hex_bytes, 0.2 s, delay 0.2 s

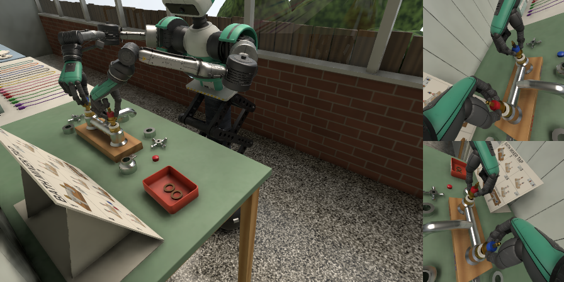R -483 385 858, 3 100 1, 8 1 -100, 15, tips 15 30 125, 24 60 126, 7 61 125, -10 42 56, -22 42 51. L -348 384 739, -2 100 3, 100 1 10, 15, tips 15 -31 124, 24 -61 126, 6 -62 125, -10 -42 56, -22 -42 51. Base. Camera 1380, -2 56 83, 100 4 0

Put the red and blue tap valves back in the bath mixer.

7F8805834800800800FEC8008008008008008008008008008008008008008008007FB7FC839800800800FE7800800800800800800800800800800800800800800800800800800
